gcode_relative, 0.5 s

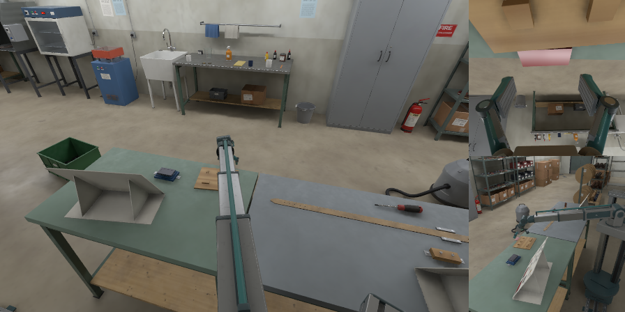R 670 -768 892, 20 -42 -88, 90 43 1, 81. Base. Camera 6 99 1716, 47 -66 -58, -81 -58 0

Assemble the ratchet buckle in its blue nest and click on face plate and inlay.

G91 G1 X-0.8 Y1.3 Z-8.4
